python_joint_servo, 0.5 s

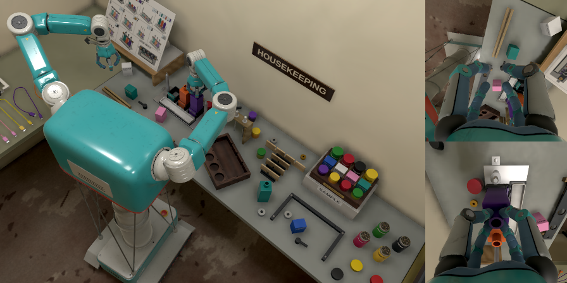R joints 88 21 -73 64 88 -89 -65, 531 -40 153, 0 -1 -100, -56 83 -1, 16, tips 0 -15 123, 16 0 123, 0 14 123, -13 0 123. L joints 103 87 -89 123 -69 83 107, 370 320 271, -1 -1 -100, 60 80 -1, 35, tips 0 24 123, 24 0 123, 0 -24 123, -24 0 123. Torso joints 436. Base. Camera -501 -682 1545, 50 26 -83, 51 -86 4
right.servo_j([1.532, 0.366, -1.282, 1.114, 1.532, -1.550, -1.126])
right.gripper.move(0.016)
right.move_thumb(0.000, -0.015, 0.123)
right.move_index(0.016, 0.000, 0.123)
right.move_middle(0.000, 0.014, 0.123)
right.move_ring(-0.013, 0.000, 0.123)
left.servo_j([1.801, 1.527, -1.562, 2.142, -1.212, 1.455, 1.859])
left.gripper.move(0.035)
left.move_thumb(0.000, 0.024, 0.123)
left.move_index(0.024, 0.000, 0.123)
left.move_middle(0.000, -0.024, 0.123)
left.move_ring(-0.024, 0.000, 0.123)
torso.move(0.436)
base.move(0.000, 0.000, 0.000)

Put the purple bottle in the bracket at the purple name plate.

right.servo_j([1.513, 0.356, -1.290, 1.105, 1.517, -1.532, -1.130])
right.gripper.move(0.001)
right.move_thumb(0.001, 0.004, 0.112)
right.move_index(-0.011, -0.004, 0.105)
right.move_middle(0.003, -0.008, 0.109)
right.move_ring(0.009, -0.004, 0.109)
